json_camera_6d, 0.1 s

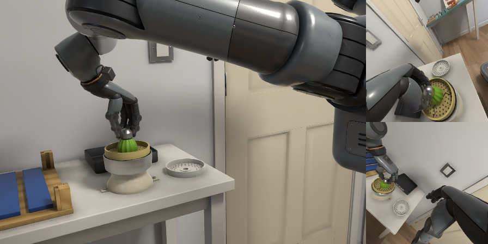R 111 -159 815, 4 97 22, -57 -16 81, 96, tips 17 -13 122, 29 106 123, 6 107 125, -18 107 121. L -143 26 838, 5 98 21, -57 20 -80, 16, tips 13 -33 122, 25 -67 124, 6 -64 123, -14 -64 121. Base. Camera 344, -4 -97 -22
{"right": {"position": [0.111, -0.159, 0.815], "rotation": [-0.824, 0.155, -0.545, -0.566, -0.163, 0.808], "gripper": 0.096, "thumb": [0.017, -0.013, 0.122], "index": [0.029, 0.106, 0.123], "middle": [0.006, 0.107, 0.125], "ring": [-0.018, 0.107, 0.121]}, "left": {"position": [-0.143, 0.026, 0.838], "rotation": [0.820, 0.085, -0.566, -0.570, 0.201, -0.796], "gripper": 0.016, "thumb": [0.013, -0.033, 0.122], "index": [0.025, -0.067, 0.124], "middle": [0.006, -0.064, 0.123], "ring": [-0.014, -0.064, 0.121]}, "base": [0.000, 0.000, 0.000]}

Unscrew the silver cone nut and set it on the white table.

{"right": {"position": [0.111, -0.159, 0.815], "rotation": [-0.824, 0.155, -0.545, -0.566, -0.164, 0.808], "gripper": 0.096, "thumb": [0.017, -0.013, 0.122], "index": [0.029, 0.106, 0.124], "middle": [0.006, 0.107, 0.125], "ring": [-0.018, 0.107, 0.121]}, "left": {"position": [-0.142, 0.025, 0.837], "rotation": [0.979, -0.005, -0.202, -0.196, 0.223, -0.955], "gripper": 0.002, "thumb": [0.024, -0.070, 0.102], "index": [0.023, -0.041, 0.113], "middle": [0.006, -0.054, 0.119], "ring": [-0.014, -0.064, 0.121]}, "base": [0.000, 0.000, 0.000]}
